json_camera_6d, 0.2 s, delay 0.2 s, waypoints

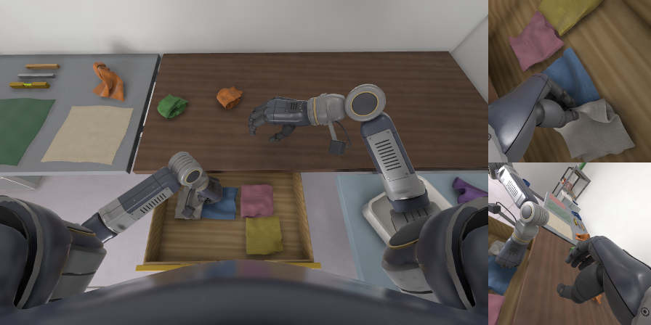R 51 -74 532, -38 34 86, -90 -35 -26, 40, tips 15 19 125, 21 74 125, 4 74 125, -13 75 122, -28 77 109. L -145 136 717, -46 41 79, -89 -20 -42, 0, tips 15 -38 126, 21 -54 127, 4 -50 127, -12 -47 122, -28 -49 109. Base. Head 0 63. Camera 1413, 0 -45 -89
{"right": {"position": [0.051, -0.074, 0.532], "rotation": [-0.216, 0.871, -0.441, -0.900, -0.353, -0.255], "gripper": 0.040, "thumb": [0.015, 0.019, 0.125], "index": [0.021, 0.074, 0.125], "middle": [0.004, 0.074, 0.125], "ring": [-0.013, 0.075, 0.122], "little": [-0.028, 0.077, 0.109]}, "left": {"position": [-0.145, 0.136, 0.717], "rotation": [0.012, 0.890, -0.455, -0.887, -0.200, -0.415], "gripper": 0.000, "thumb": [0.015, -0.038, 0.126], "index": [0.021, -0.054, 0.127], "middle": [0.004, -0.050, 0.127], "ring": [-0.012, -0.047, 0.122], "little": [-0.028, -0.049, 0.109]}, "base": [0.000, 0.000, 0.000], "head": [0.001, 1.101]}

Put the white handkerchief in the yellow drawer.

{"right": {"position": [0.051, -0.074, 0.532], "rotation": [-0.216, 0.868, -0.447, -0.900, -0.355, -0.255], "gripper": 0.041, "thumb": [0.015, 0.019, 0.124], "index": [0.021, 0.075, 0.125], "middle": [0.004, 0.074, 0.125], "ring": [-0.013, 0.075, 0.122], "little": [-0.028, 0.076, 0.109]}, "left": {"position": [-0.146, 0.133, 0.712], "rotation": [0.006, 0.893, -0.451, -0.916, -0.177, -0.361], "gripper": 0.000, "thumb": [0.017, -0.062, 0.117], "index": [0.020, -0.041, 0.121], "middle": [0.004, -0.042, 0.123], "ring": [-0.012, -0.048, 0.122], "little": [-0.028, -0.049, 0.109]}, "base": [0.000, 0.000, 0.000], "head": [0.000, 1.101]}
